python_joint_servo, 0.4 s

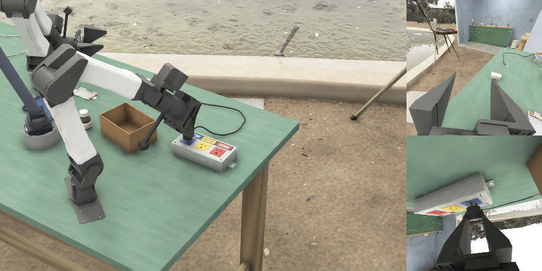R joints 14 -13 139 8 85 -5, 383 -208 63, 67 26 -70, -36 93 -1, 26. L joints -62 -26 178 -11 9 120, 276 334 119, 92 -37 -13, -39 -91 -16, 75. Camera -126 -1684 1166, 29 76 -58, 93 -36 0
right.servo_j([0.248, -0.230, 2.434, 0.145, 1.486, -0.092])
right.gripper.move(0.026)
left.servo_j([-1.082, -0.447, 3.100, -0.193, 0.165, 2.094])
left.gripper.move(0.075)

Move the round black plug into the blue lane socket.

right.servo_j([0.248, -0.235, 2.458, 0.113, 1.487, -0.091])
right.gripper.move(0.022)
